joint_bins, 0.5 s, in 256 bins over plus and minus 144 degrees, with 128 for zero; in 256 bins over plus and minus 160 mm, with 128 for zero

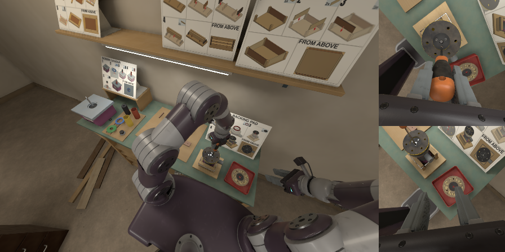R joints 40 2 31 127 59 42 33, 323 -245 381, 33 47 -82, 82 -58 -1, 44. L joints -24 18 31 98 -1 32 -111, 398 36 326, 1 0 -100, 69 -72 0, 33. Torso joints 967. Base. Camera 9 30 975, 55 25 -80, 42 -91 0

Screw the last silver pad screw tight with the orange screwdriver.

128 128 128 128 128 128 128 119 128 127 128 128 128 129 145 1 128 128 128 128
